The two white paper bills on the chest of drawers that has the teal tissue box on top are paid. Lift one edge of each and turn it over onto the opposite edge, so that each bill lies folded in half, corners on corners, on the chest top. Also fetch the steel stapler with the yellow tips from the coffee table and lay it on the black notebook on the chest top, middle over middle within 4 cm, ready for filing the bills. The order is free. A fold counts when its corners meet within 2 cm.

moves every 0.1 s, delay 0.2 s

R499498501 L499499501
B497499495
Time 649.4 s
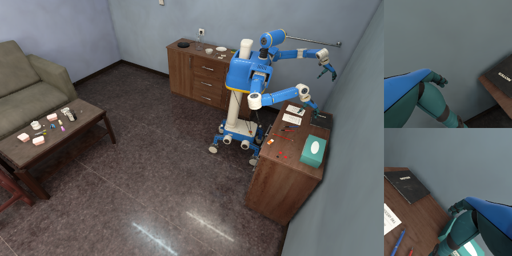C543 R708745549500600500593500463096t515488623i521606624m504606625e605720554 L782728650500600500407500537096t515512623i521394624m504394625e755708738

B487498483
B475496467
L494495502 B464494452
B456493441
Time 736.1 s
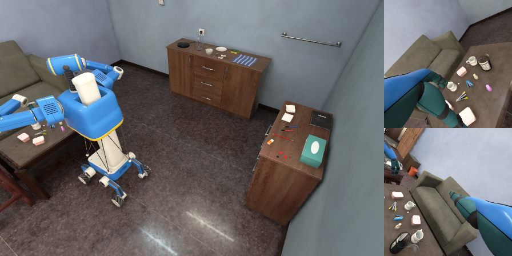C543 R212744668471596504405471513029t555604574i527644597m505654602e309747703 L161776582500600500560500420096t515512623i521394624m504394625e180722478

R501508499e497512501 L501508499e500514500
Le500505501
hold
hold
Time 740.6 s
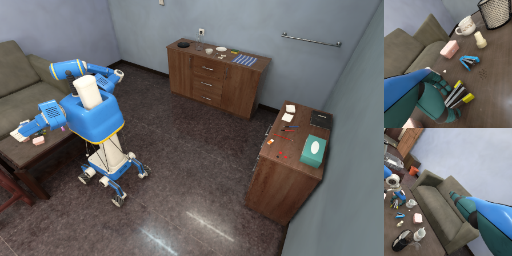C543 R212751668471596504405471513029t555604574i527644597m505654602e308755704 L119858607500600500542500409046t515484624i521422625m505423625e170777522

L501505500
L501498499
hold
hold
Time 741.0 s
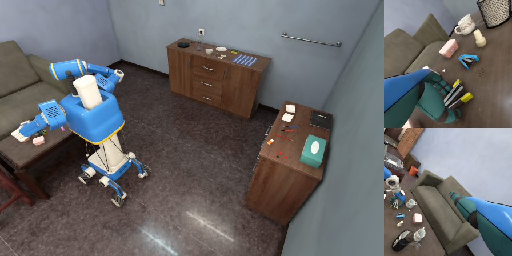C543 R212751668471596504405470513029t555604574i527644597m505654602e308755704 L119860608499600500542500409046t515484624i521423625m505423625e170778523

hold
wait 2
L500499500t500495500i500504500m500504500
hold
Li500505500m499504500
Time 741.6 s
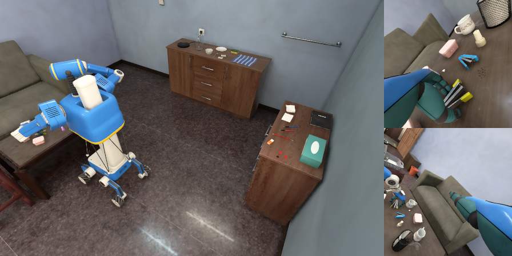C543 R212751668471596504405471513029t555604574i527644597m505654602e308755704 L119859608500600500542500409046t515484624i521423625m505423625e170778522

Lt500496500i500504500m499504500
Li500504500m500504500
Lt500497500i500504500m500504500
Lt500497500i500504500m500504500
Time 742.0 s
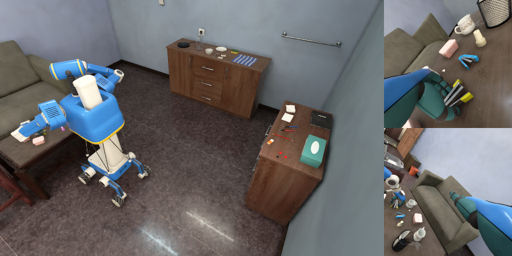C543 R212751668471596504405471513029t555604574i527644597m505654602e308755704 L119859608500600500542500409036t515479624i521427625m504428625e170778522

Lt500496500i500504500m500504500
Li500504500m500504500
Lt500501500i501500500m500504500
Lm500505500
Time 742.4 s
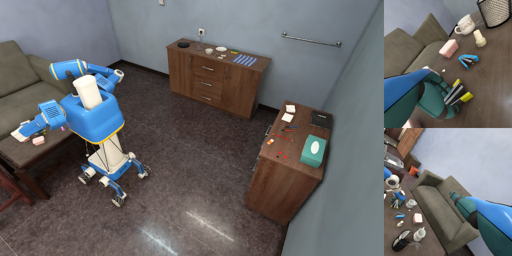C543 R212751668471596504405471513029t555604574i527644597m505654602e308755704 L119859608500600500542500409028t515476624i521432625m504433625e170778522

Lt501497500i500502500m500499500
Lt501491499i499505499m500499500
Lt501487497i499508498m500501499
Lt501488497i499508498m500504498
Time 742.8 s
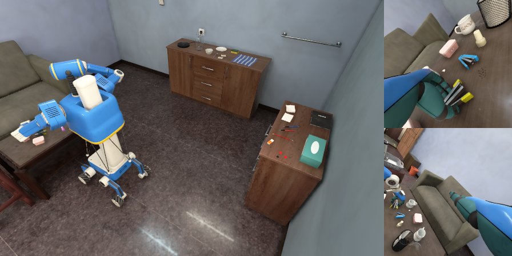C543 R212751668471596504405471513029t555604574i527644597m505654602e308755704 L119859608500600500542500409027t515477624i522432625m504437625e170778522

Li500509498m500505498
hold
hold
hold
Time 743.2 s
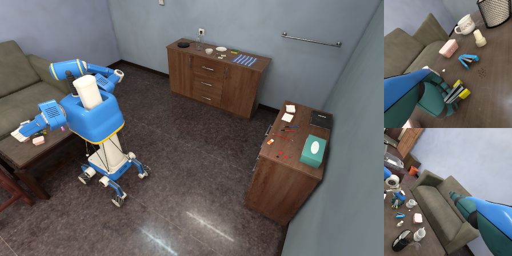C543 R212751668471596504405471513029t555604574i527644597m505654602e308755704 L119860608500600500542500409019t515470623i521435625m504437624e170778522

L501489499t500492499
L501478499
L500463500
L500452500t501491498i499506499m501504500
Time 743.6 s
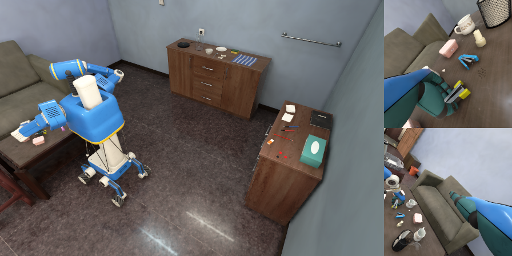C543 R212751668471596504405471513029t555604574i527644597m505654602e308755704 L119859608500600500542500409017t515470623i521437625m504438624e170778522

L502444499
L505442496
L509442494500499499500t501490497i500508498m500505498e494470480
L514444491500498499500e496470478
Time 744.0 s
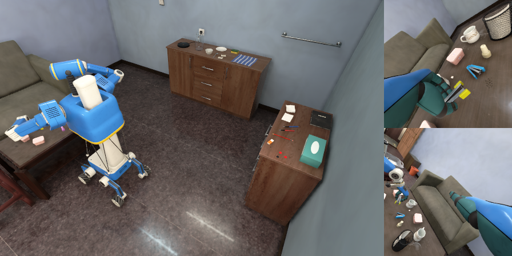C543 R212751668471596504405471513029t555604574i527644597m505654602e308755704 L119842607499600500542500409016t515470624i521437625m504439625e167770516

L520446488500497500500e499471475
L525449485500497500500e502473473
L527449483501496500500
L529451482500496499500
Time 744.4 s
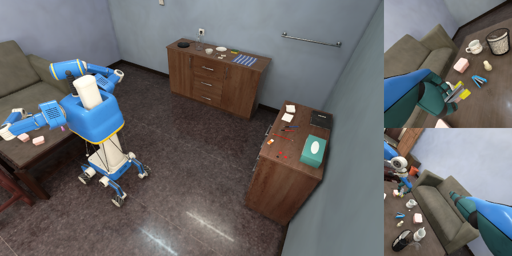C543 R212751668471596504405471513029t555604574i527644597m505654602e308755704 L124820604500600500544500410016t515470624i521438625m504439625e166758506

L529452482500496499500
L530452482500496499500
L530452482500496499500
L529452482500496499500
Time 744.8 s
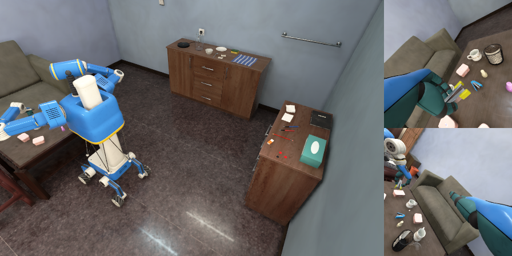C543 R212751668471596504405471513029t555604574i527644597m505654602e308755704 L136800598499600500549500413016t515470624i521438625m504439625e168747496

L529451482500496500500
L529452483500497500500
L528454484500497499500
L526458484500497499500e513473488
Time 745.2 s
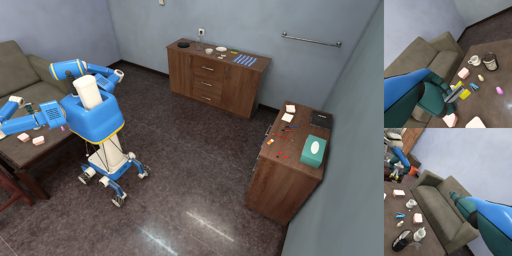C543 R212751668471596504405471513029t555604574i527644597m505654602e308755704 L147781590500600500554501416016t515470624i521438625m504439625e173736487

L521465487500497499500
L517471489
L513478492500498500500
L510485494
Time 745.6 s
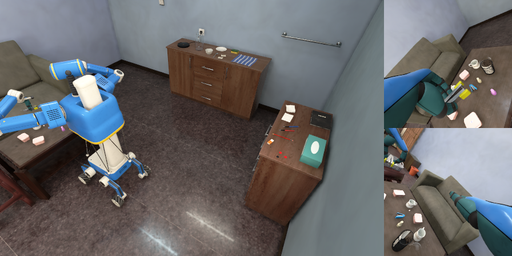C543 R212751668471596504405471513029t555604574i527644597m505654602e308755704 L157765584500600501558501419016t515470624i521438625m504439625e178725481

L505491497
hold
L500498500500500499500
L501499500
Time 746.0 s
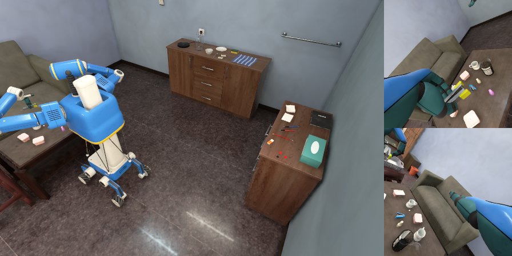C543 R212751668471596504405471513029t555604574i527644597m505654602e308755704 L161758582500600501559501420016t515470624i521438625m504439625e180722479

hold
B499500501
B496500506
B491500513
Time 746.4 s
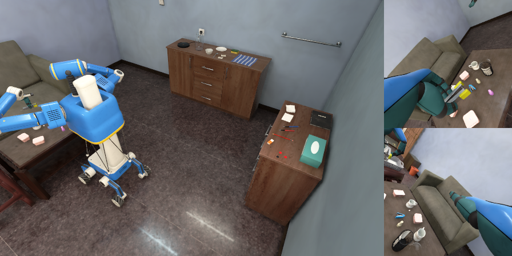C543 R212751668471596504405471513029t555604574i527644597m505654602e308755704 L161758582500600501559500420016t515470624i521438625m504439625e180722479

B485500520
B480499526
B475499533
B471498539
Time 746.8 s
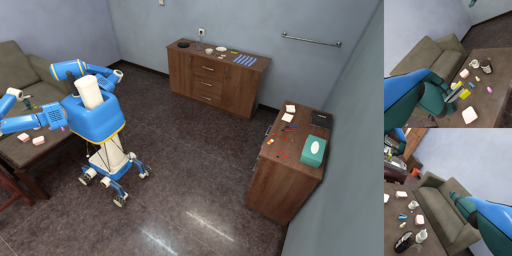C543 R211751664471596503405471509029t555604574i527644597m505654602e306755703 L164759576501600500562500422016t515470624i521438625m504439625e187722474

B466498545
B462498550
B458498556
B455497561
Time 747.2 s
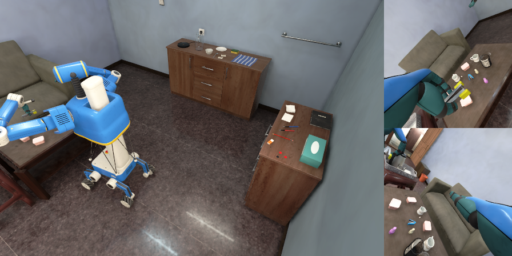C543 R211751649471596500404471498029t555604574i527644597m505654602e302754699 L175759556501600501571500430016t515470624i521438625m504439625e209722457

B451496566
B448496570
B445496574
B443495576
